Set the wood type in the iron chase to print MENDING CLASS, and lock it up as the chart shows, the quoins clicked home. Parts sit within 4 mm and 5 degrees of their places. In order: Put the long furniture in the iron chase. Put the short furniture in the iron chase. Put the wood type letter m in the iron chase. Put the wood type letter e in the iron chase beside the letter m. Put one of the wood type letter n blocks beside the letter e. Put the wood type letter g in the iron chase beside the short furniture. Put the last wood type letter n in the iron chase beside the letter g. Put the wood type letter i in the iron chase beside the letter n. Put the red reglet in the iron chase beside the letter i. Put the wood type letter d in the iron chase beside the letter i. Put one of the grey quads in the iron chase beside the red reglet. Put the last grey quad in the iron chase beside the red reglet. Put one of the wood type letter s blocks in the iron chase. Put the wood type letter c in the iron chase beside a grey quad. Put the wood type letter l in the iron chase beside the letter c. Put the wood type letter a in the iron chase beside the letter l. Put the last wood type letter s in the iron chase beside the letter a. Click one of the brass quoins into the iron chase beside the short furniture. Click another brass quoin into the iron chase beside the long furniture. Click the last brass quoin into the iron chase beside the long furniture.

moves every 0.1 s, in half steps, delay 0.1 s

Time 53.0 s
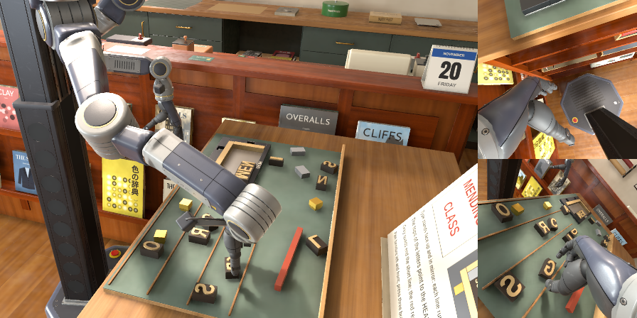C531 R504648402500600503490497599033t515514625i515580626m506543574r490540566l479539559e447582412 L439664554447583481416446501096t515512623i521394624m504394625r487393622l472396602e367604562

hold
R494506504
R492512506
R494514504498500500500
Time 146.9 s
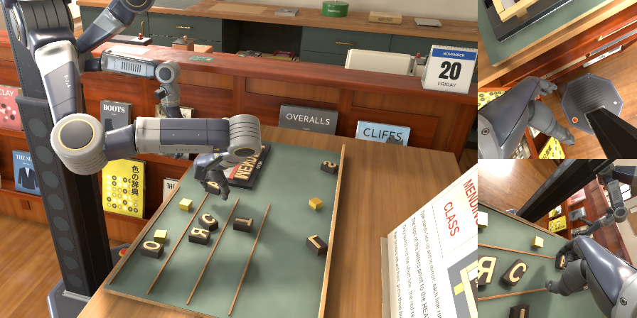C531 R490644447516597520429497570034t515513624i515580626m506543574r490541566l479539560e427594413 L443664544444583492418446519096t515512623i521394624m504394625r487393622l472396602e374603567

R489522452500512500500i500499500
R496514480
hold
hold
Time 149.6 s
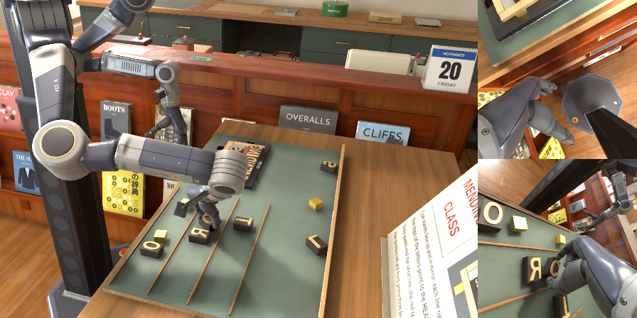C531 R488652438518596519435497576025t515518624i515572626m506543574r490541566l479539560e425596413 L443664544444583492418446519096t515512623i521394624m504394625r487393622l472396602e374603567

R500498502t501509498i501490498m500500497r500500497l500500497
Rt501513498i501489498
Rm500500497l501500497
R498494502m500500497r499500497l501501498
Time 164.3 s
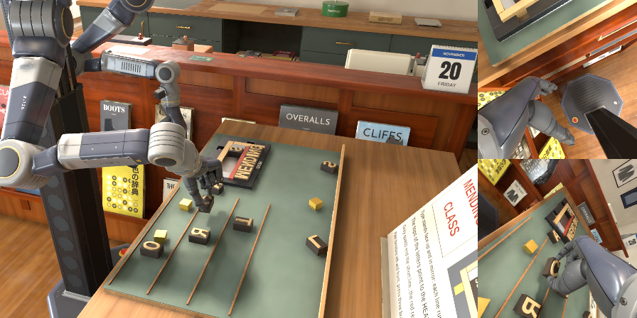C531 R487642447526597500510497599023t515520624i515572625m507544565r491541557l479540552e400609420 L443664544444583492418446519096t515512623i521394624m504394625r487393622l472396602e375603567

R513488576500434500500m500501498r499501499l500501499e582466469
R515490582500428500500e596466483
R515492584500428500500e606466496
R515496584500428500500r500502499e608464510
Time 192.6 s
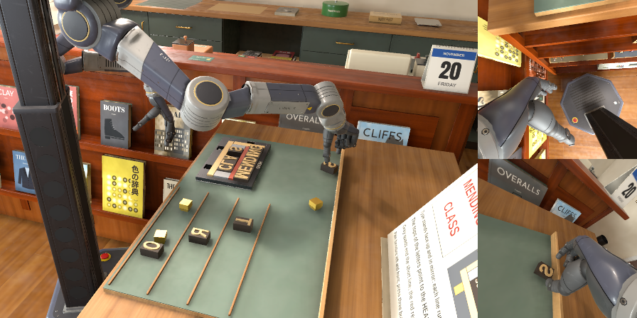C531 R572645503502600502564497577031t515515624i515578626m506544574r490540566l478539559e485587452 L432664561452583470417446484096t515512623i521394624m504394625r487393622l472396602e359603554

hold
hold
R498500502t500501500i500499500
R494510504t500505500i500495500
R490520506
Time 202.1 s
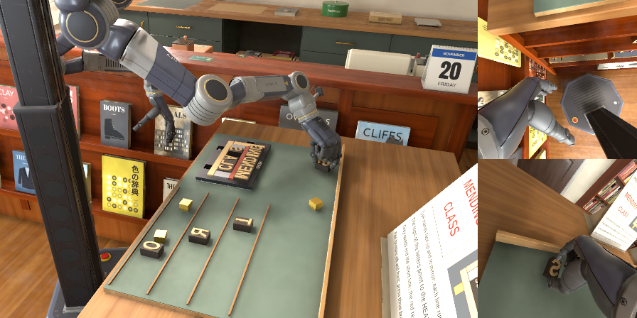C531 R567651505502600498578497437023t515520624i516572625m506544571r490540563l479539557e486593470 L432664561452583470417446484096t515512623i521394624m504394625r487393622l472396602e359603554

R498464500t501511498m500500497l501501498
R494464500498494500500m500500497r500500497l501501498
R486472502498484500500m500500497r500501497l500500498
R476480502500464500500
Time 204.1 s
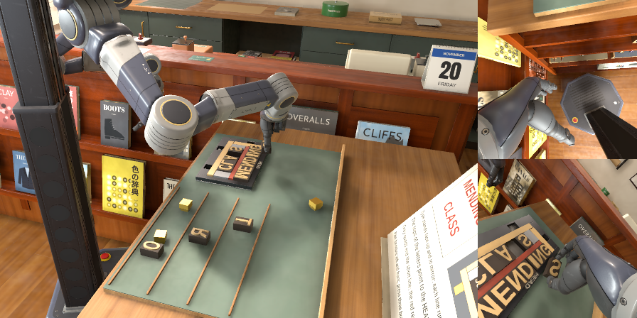C531 R522641511501600503484497599024t515520624i515572625m506545563r490543555l478541551e473589433 L432664561452583470417446484096t515512623i521394624m504394625r487393622l472396602e359603554

R448502509498418502500e541482535
R448502507498420500500e539482539
R448504507500420502500e537484543
R448506509500420502500e535484545
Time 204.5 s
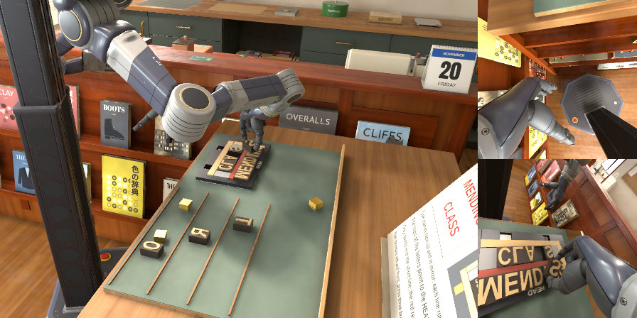C531 R511642512499600503429497571024t515520624i515572625m506545563r490543555l478541551e481586441 L432664561452583470417446484096t515512623i521394624m504394625r487393622l472396602e359603554

R450508509500422500500e533486545
R458510507498436500500
R470514502498458500500
R484512502500476500500
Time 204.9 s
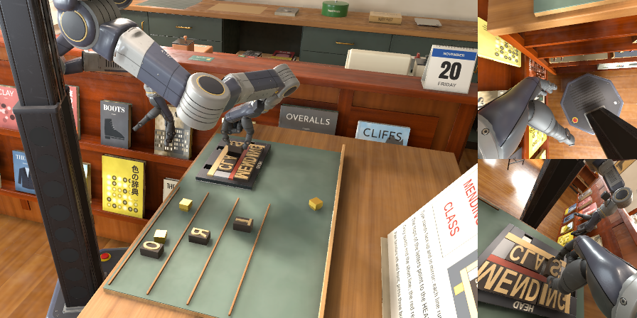C531 R502644513498600501405497530024t515520624i515572625m506545563r490543555l478541551e486584448 L432664561452583470417446484096t515512623i521394624m504394625r487393622l472396602e359603554

hold
R498500500
hold
hold
R498506500498502500500
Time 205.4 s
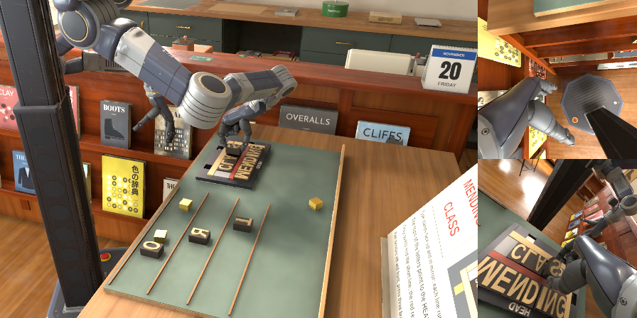C531 R502645513497600501404497526024t515520624i515572625m506545563r490543555l478541551e486584449 L432664561452583470417446484096t515512623i521394624m504394625r487393622l472396602e359603554

R498514500
R498516500
R498514500
R498510500
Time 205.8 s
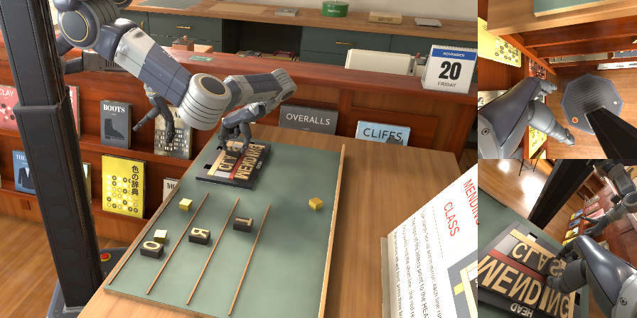C531 R502648513497600501404497527023t515520624i515572625m506545563r490543555l478541551e485585450 L432664561452583470417446484096t515512623i521394624m504394625r487393622l472396602e359603554

R498506500
R498504500
R498504500
hold
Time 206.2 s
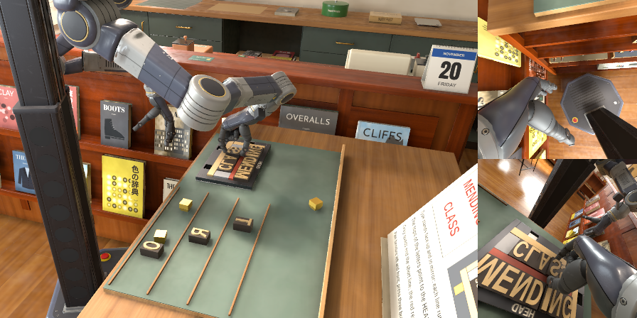C531 R502650513497600501404497527023t515520624i515572625m506545563r490543555l478541551e485586450 L432664561452583470417446484096t515512623i521394624m504394625r487393622l472396602e359603554

hold
hold
Rt500506499i501494499
R498500502t500501500i500499500
Rt500498500i500502500
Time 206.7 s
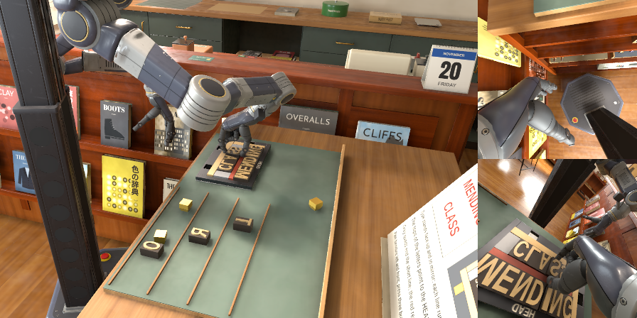C531 R502650513497600501404497527024t515520624i515573625m506545563r490543555l478541551e485586451 L432664561452583470417446484096t515512623i521394624m504394625r487393622l472396602e359603554

R498498500t500497500i500503500
R498490500t500496500i500503500
R496480498t500496500i500503500
R492474486t500498500i500503500m500499503r500498502l500499501e500486482
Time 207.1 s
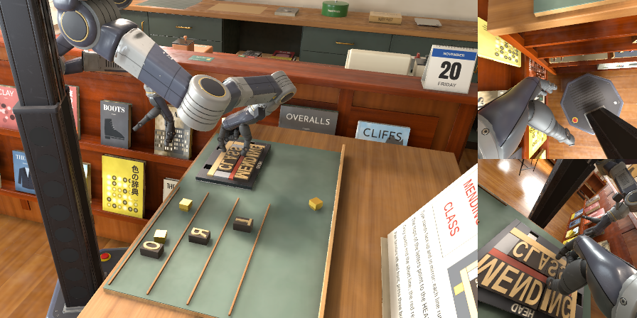C531 R501648513497600501404497527030t515516624i515576625m506545563r490543555l478541551e485586450 L432664561452583470417446484096t515512623i521394624m504394625r487393622l472396602e359603554

R486474470m500499506r500499504l500499503
R471478444500502500500m500500507r500498507l501497504
R461484419500504500500m500500506r500499506l501499506
R455490405m500500506r500499503l500500504e445500417
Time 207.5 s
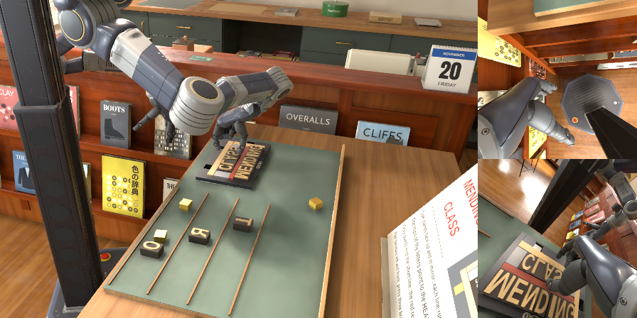C531 R496643501498600501404498529031t515515624i515578625m506544570r490541562l479539555e479585437 L432664561452582470417446484096t515512623i521394624m504394625r487393622l472396602e359603554

R452494403500502502500r500500502l501500503e439496419
R452496403498504502500r500500502l500500502e431496425
R454498403e431480427
R455502405500502500500r500500502l500500502e433464431
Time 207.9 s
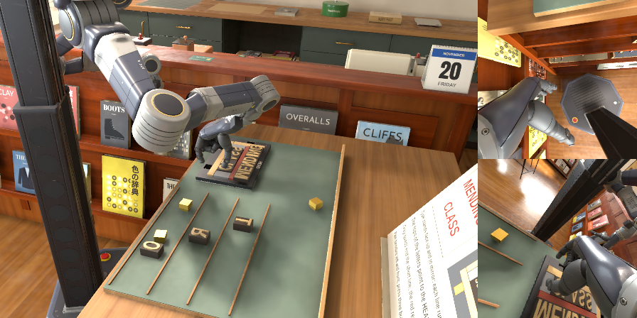C531 R486642480497600501405497531031t515515624i515578625m506544574r490541564l478539559e464583420 L432664561452583470417446484096t515512623i521394624m504394625r487393622l472396602e359603554

R453504405500504502500e427468439
R453506405e421482451
R457510413498502500500e425486461
R469518436498502500500e448490477
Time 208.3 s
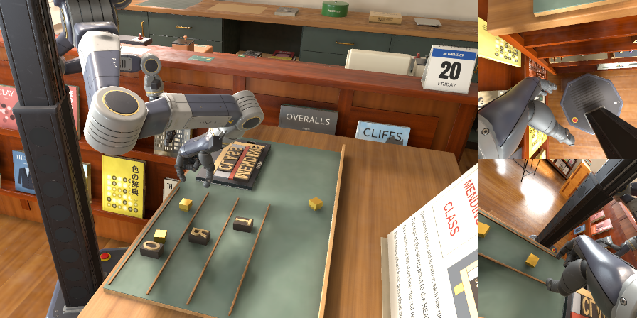C531 R476644459497600501406497533031t515515624i515578625m506544574r490541566l478539560e447578408 L432664561452583470417446484096t515512623i521394624m504394625r487393622l472396602e360604554

R481520462
R492514484
hold
hold
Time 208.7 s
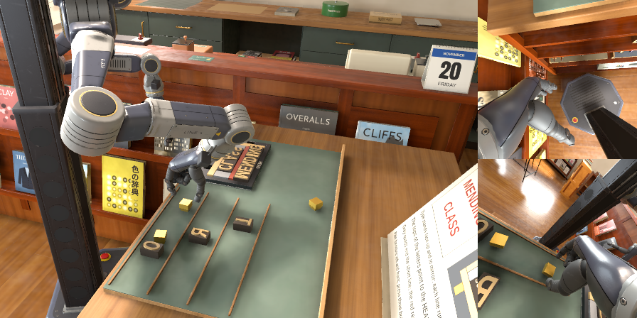C531 R473647454497600501406497533031t515515624i515578625m506544574r490541566l478539560e442577407 L432664561452583470417446484096t515512623i521394624m504394625r487393622l472396602e360603554

hold
R498510500t500504500i500496500
R498520500t500505500i500495500
R498520502i500495500
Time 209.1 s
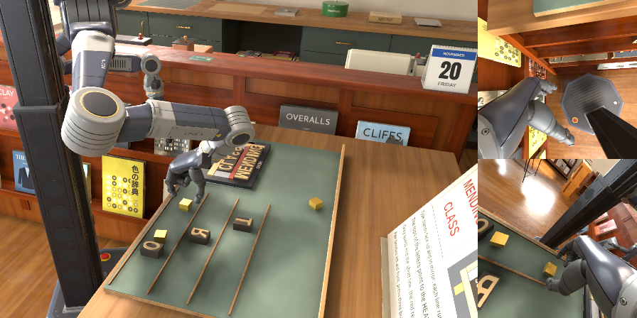C531 R473650453497600501406497533027t515518624i515576626m506544574r490541566l478539560e443578408 L432664561452583470417446484096t515512623i521394624m504394625r487393622l472396602e360603554

R498514502t500504500i500495500
R498508502t500503500i500496500
Rt500499500i500499500
R498498502t500504500i500495499l501500499
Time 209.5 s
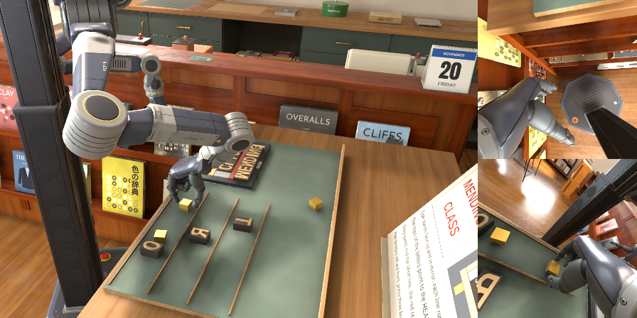C531 R474652453497600501406497533021t515521624i515571626m506544574r490541566l478539560e443580408 L432664561452583470417446484096t515512623i521394624m504394625r487393622l472396602e360603554

Rt500502500i500499500l501500500
Rt500504499i500495499l500500499
Rt500504500i500496500l500500501
Rl500500501
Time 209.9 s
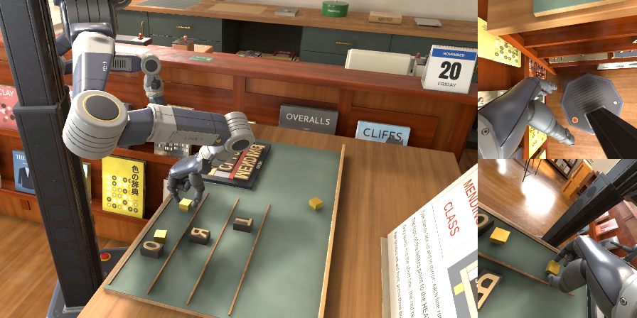C531 R474652454497600501406497533016t515525624i515567625m506544574r490541566l479539559e443580408 L432664561452583470417446484096t515512623i521394624m504394625r487393622l472396602e360603554

Ri500497501l501500500
Rt500503500i500496500
Rt499504500i500495500l500500499
Ri500499499
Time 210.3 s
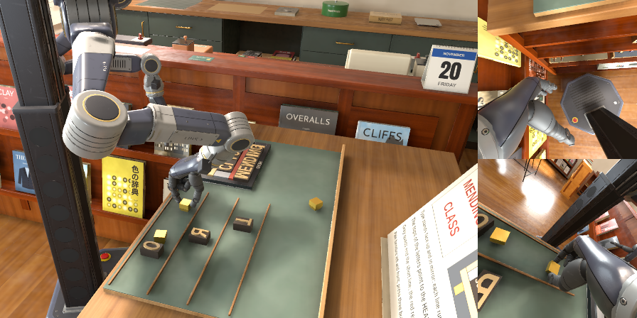C531 R473652453497600501406497533011t515528624i515564626m506544574r490541566l479539559e443579408 L432664561452583470417446484096t515512623i521394624m504394625r487393622l472396602e360603554

Rt500505499i501493498
Rt502519494i503479493m500500498r500500498l500500498
R498498502t504531487i506468486m500500497r500500497l501500497
R498496502t504534485i507466484m500500497
R498490502t504535485i507466483m500500497r500500497l501501497
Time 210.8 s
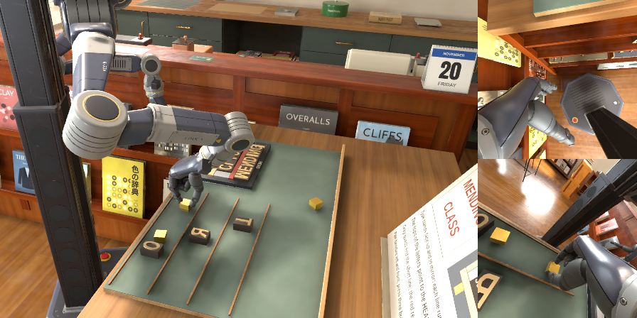C531 R474652453497600501406497533009t515530624i515562625m507544572r490541563l479539557e443579408 L432664561452583470417446484096t515512623i521394624m504394625r487393622l472396602e360603554

R498480502m500500497r500500497
R498468502m500500497l501501498
R498462504m500500497r500500497l500500498
R504464516e512484496
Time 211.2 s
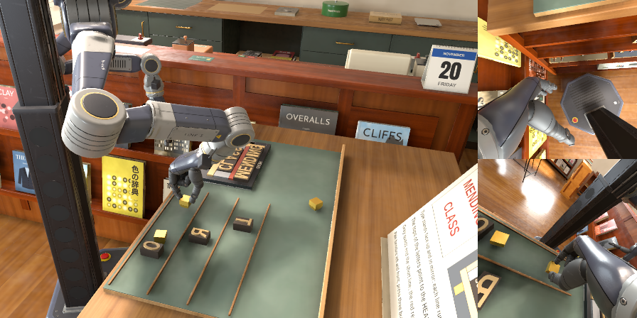C531 R474647454497600501406497533008t515530624i515562625m507544568r490541560l479540555e442577407 L432664561452583470417446484096t515512623i521394624m504394625r487393622l472396602e360603554

R515470536t504535484m500500497r500501497l500500498e538474501
R533478567e570480519
R545484595500498500500m500500497r500501498l500501498e591498541
R554490611500496500500e597510556
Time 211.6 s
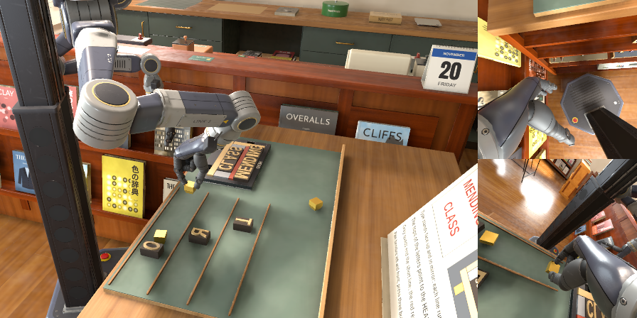C531 R479641464497600500406497533008t515530624i515562625m507544565r490541557l479540552e456574411 L431664561452583470417446484096t515512623i521394624m504394625r487393622l472396602e360603554

R554492615e595514569
R554494615502498498500m500501499r500501499l500501499e589512577
R554494613502496498500e583508587
R552496613e578506597
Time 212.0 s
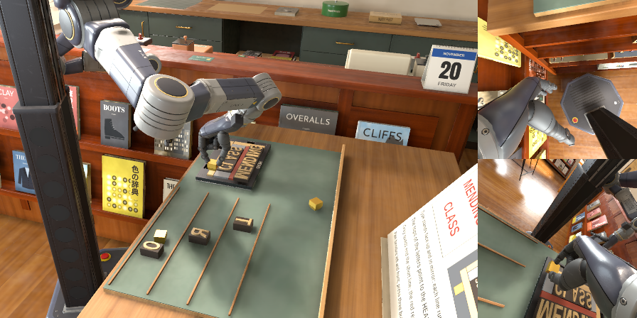C531 R492640489497600501405497531008t515530624i515562625m507545563r490542556l478541551e477576429 L432664561452583470417446484096t515512623i521394624m504394625r487393622l472396602e360603554

R554500613500498498500e570500603
R554502615500498498500e562496611
R556504613500496498500e552494619
R554506609e540494625
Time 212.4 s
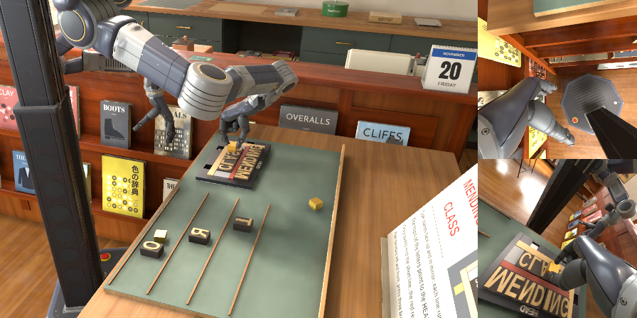C531 R504640514497600500404497529009t515530624i515562625m507545563r490542556l478542551e491576454 L432664561452583470417446484096t515512623i521394624m504394625r487393622l472396602e359603554

R550508603502498498500e526492626
R537514575502498498500e512494602
R523520544
R510514516
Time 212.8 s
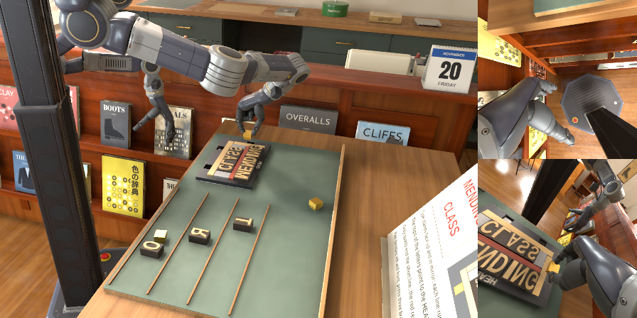C531 R513643534496600500404496527009t515530624i515562625m507545563r490542556l478542551e494575476 L432664561452582470417446484096t515512623i521394624m504394625r487393622l472396602e359603554

R502504502
hold
hold
hold
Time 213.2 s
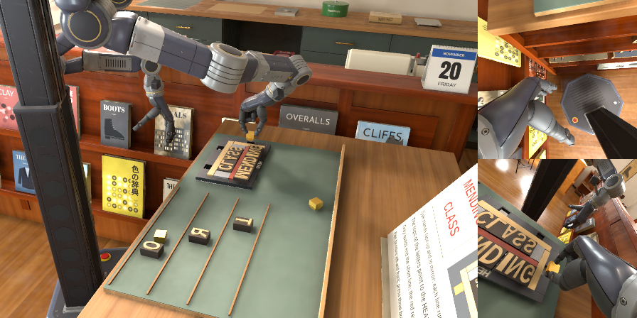C531 R514644535497600501404497527009t515530624i515562625m507545563r490542556l478542551e494576477 L432664561452583470417446484096t515512623i521394624m504394625r487393622l472396602e359603554

hold
hold
R500498498
hold
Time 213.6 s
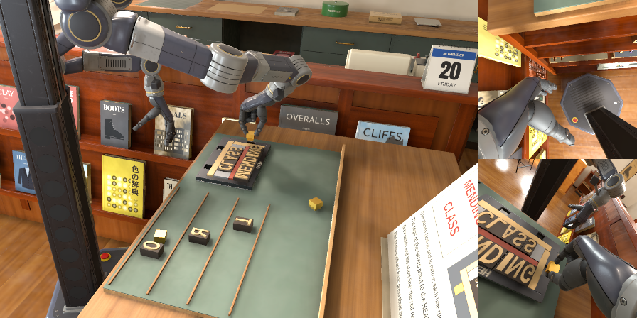C531 R515645535497600501404497527009t515530624i515562625m507545563r490542556l478542551e494575477 L432664561452583470417446484096t515512623i521394624m504394625r487393622l472396602e359603554

hold
hold
R498508500500498500500
R496516498
R496518498
